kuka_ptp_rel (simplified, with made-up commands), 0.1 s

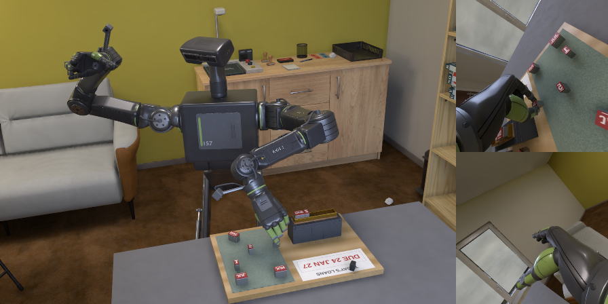R joints 16 102 45 125 67 -62 131, 382 -317 525, 83 55 -2, 54 -81 22, 96, tips 15 -12 123, 21 106 124, 4 106 125, -13 107 122, -28 104 102. L joints 104 27 -107 87 63 -91 75, 577 194 55, -11 32 -94, -94 -35 0, 2, tips 15 -33 124, 17 -55 125, 7 -44 63, -10 -41 57, -22 -41 51. Torso joints 291. Base. Camera 1630 185 820, -90 -9 -42, -7 100 -6

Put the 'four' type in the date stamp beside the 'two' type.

L: PTP_REL {A1 0.04, A2 1.44, A3 0.24, A4 1.81, A5 -0.78, A6 2.50, A7 -2.97}
L: GRIP(0.0)
L: SET_middle({middle_x 0.0, middle_y -1.1, middle_z -0.1})
L: SET_little({little_x -0.4, little_y -1.0, little_z -0.8})
